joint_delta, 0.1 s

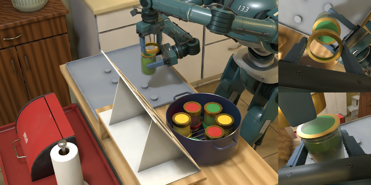R joints 73 21 -99 118 -8 -108 -82, 503 -60 165, 97 -17 -18, -17 -98 1, 66. L joints 113 2 -100 66 -65 91 166, 492 -40 247, 0 0 -100, -98 -22 0, 71. Torso joints 431. Base. Camera 1102 1337 1141, -29 -74 -60, -91 40 -5

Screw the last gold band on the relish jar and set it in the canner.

R500500500501499499500488 L499493500492500501498487 B500500500
